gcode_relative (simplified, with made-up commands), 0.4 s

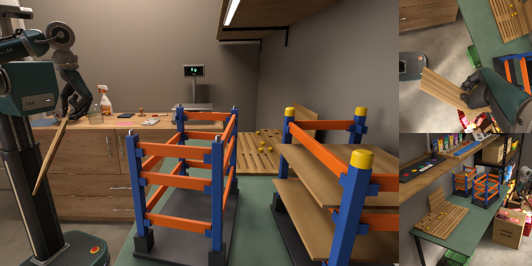R 483 -134 252, -35 -43 -83, 54 64 -55, 0, tips 15 39 123, 23 53 125, 6 54 124, -11 43 56, -22 42 51. Base. Camera 1112 -583 400, -37 87 -31, 92 38 -2

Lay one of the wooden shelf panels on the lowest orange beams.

G91 G1 X18.1 Y-9.7 Z-32.2 A-5.3 B4.1 C15.0 S0.0
